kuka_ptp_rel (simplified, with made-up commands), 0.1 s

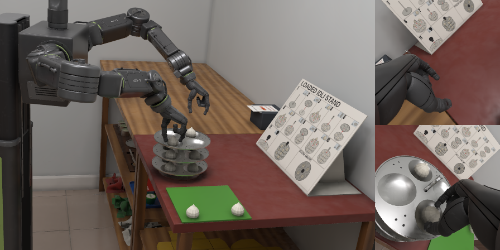R joints 109 65 -116 131 58 -57 61, 461 -194 130, 0 0 -100, 96 27 0, 22, tips 13 15 105, 13 61 105, 6 37 56, -9 35 49, -18 34 45. L joints 110 54 -124 112 62 -38 73, 542 178 105, -2 -24 -97, -100 9 0, 27, tips 13 -12 104, 13 -66 105, 5 -36 63, -8 -34 56, -18 -33 50. Torso joints 716. Base. Camera 463 -1672 703, 2 94 -33, 100 1 9

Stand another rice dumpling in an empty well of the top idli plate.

R: PTP_REL {A1 1.45, A2 -0.09, A3 0.02, A4 -0.02, A5 1.62, A6 -0.46, A7 -0.54}
R: GRIP(35.6)
R: SET_thumb({thumb_x 0.0, thumb_y -3.7, thumb_z 0.0})
R: SET_index({index_x 0.0, index_y 3.8, index_z 0.0})
R: SET_middle({middle_x 0.0, middle_y 0.0, middle_z 1.0})
R: SET_little({little_x 0.0, little_y 0.0, little_z 1.0})
L: PTP_REL {A1 -0.09, A2 -0.01, A3 -0.01, A4 -0.02, A5 -0.13, A6 0.05, A7 0.07}
